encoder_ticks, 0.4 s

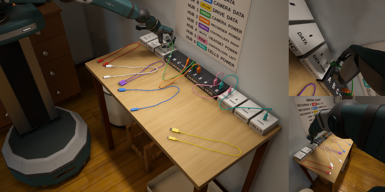R joints -63 85 36 15 -38, 424 710 63, 42 2 -91, -5 100 0, 2, tips 19 34 106, 18 57 107, 6 45 62. Torso joints 699. Base. Camera 1401 -89 897, -62 39 -68, 57 82 -5
1326,3019,2461,2216,1618,2,19,34,106,18,57,107,6,45,62,699,0,0,2048

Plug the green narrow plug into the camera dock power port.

1330,3072,2380,2247,1655,0,18,41,103,19,50,104,6,45,62,699,0,0,2048
